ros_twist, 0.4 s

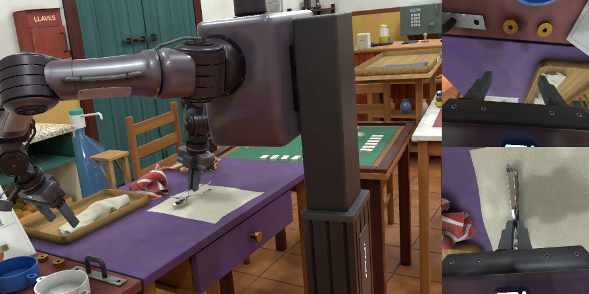R 408 -239 843, 24 -3 -97, -96 14 -24, 6. L 518 206 905, -6 -46 -88, 99 -15 1, 80. Base. Camera -419 1076 1341, 46 -85 -24, -89 -45 -11

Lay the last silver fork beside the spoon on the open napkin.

right_twist: {linear: {x: 0.003, y: -0.002, z: -0.009}, angular: {x: 0.00, y: 0.00, z: 0.00}}
right_gripper: {position: 0.000}
left_twist: {linear: {x: 0.000, y: 0.000, z: 0.000}, angular: {x: 0.00, y: 0.00, z: 0.00}}
left_gripper: {position: 0.080}
cmd_vel: {linear: {x: 0.000, y: 0.000}, angular: {z: 0.000}}
